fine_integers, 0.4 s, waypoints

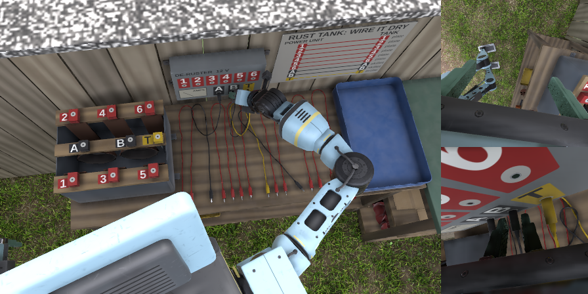R 603 -459 947, 65 20 -73, -31 -81 -50, 22. L 356 317 1101, 0 -1 -100, 93 -36 0, 110. Base. Camera 123 -150 2075, 28 -15 -95, -45 -89 1
60331,-45872,94676,-25188,6742,-8638,2151,35579,31741,110108,25886,17687,-49,11000,0,0,0

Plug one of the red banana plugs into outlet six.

59063,-45959,95699,-25189,6819,-8587,2151,35578,31739,110116,25885,17687,-46,11000,3,-1,2
